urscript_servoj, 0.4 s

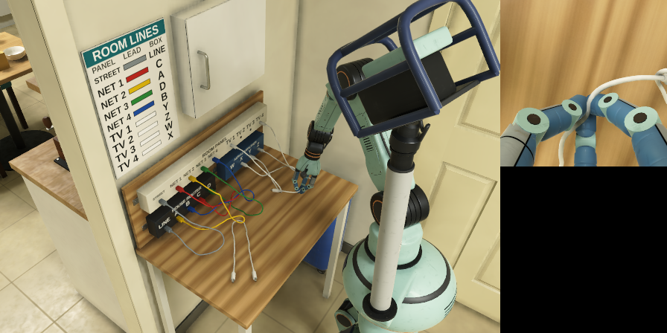R joints 30 32 119 33 33 -44, 372 -151 81, 6 25 -97, 97 -26 0, 0, tips 0 -3 147, 6 6 148, -6 6 147. Torso joints 300. Base. Camera -186 913 1200, 46 -61 -64, -80 -60 -1
servoj([0.5188, 0.5524, 2.0779, 0.5823, 0.5697, -0.7757])
rq_move(255)
set_thumb([0.000, -0.003, 0.147])
set_index([0.006, 0.006, 0.148])
set_middle([-0.006, 0.006, 0.147])
set_torso([0.300])
set_base([0.000, 0.000, 0.0000])

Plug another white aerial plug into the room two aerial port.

servoj([0.5700, 0.6730, 2.0139, 0.5174, 0.5164, -0.8837])
rq_move(245)
set_thumb([0.000, 0.011, 0.140])
set_index([-0.010, -0.006, 0.137])
set_middle([0.008, -0.004, 0.137])
